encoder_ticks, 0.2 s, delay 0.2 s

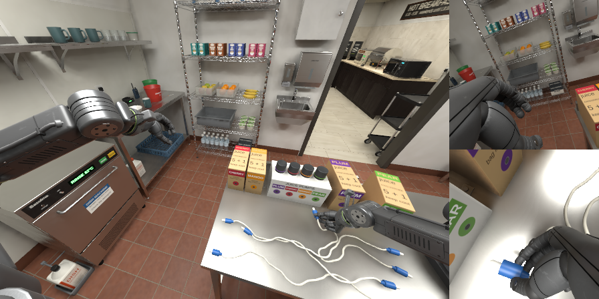R joints 78 54 -113 83 86 -37 133, 563 -280 65, 33 72 -61, 4 -66 -75, 12, tips 12 27 104, 19 53 105, 5 51 104, -8 35 47, -18 35 43. L joints 89 83 -65 131 67 -69 76, 481 287 429, 31 -31 -90, -92 -33 -21, 32, tips 13 -17 104, 20 -62 105, 5 -62 105, -8 -34 55, -18 -33 50. Torso joints 847. Base. Camera 137 22 681, 77 20 -60, 25 -97 0
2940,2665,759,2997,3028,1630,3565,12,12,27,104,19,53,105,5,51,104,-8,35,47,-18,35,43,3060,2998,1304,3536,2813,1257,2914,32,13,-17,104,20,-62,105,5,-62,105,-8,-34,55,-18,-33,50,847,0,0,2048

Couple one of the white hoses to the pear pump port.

2899,2616,819,2839,3194,1582,3472,0,14,43,99,18,43,102,5,45,102,-8,34,48,-18,35,43,3061,2998,1304,3536,2813,1257,2914,32,13,-17,104,20,-62,105,5,-61,105,-8,-33,55,-17,-33,50,847,0,0,2048
